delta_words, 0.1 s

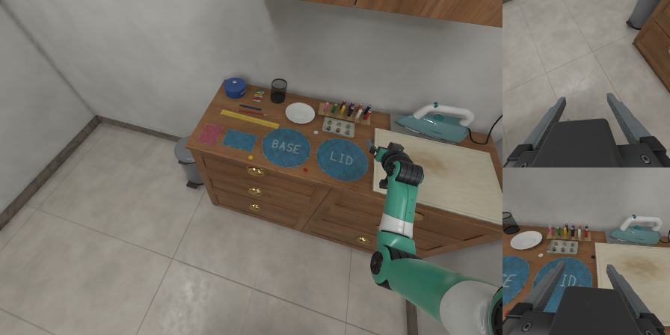R 465 613 469, 28 54 79, 94 0 -34, 80. L -156 900 -199, -37 88 30, 63 0 77, 80. Base. Camera 1634, 0 85 52, 100 0 0

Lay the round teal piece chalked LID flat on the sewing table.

R down 25 L down 25 B500500500
